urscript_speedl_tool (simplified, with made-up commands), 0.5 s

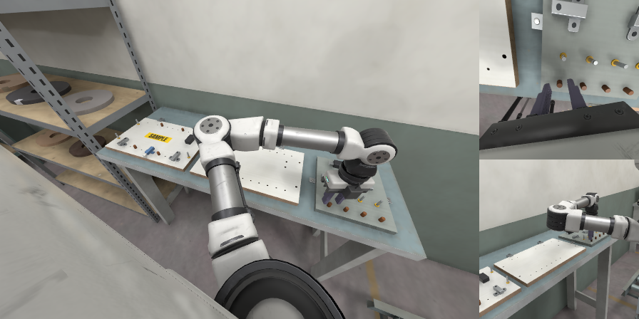R 295 461 270, 0 100 0, 100 0 1, 32. Base. Head 28 46. Camera 493, 0 72 70, 100 0 0

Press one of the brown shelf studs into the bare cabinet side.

speedl(in_tool([0.000, 0.000, 0.028, 0.00, 0.00, 0.00]), a=5)
rq_move(181)
set_base([0.000, 0.000, 0.000])
set_head([0.00, 0.00])
